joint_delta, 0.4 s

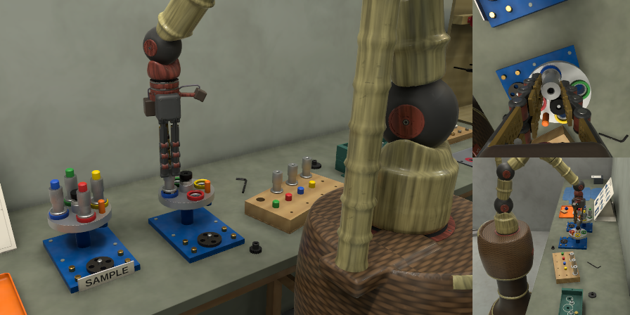R joints -23 11 34 94 0 40 -51, 526 210 180, 0 0 -100, 96 -27 0, 26. Torso joints 268. Base. Camera -416 675 618, 76 -53 -37, -57 -82 1

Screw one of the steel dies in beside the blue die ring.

R500500501500502502987474 B500500500
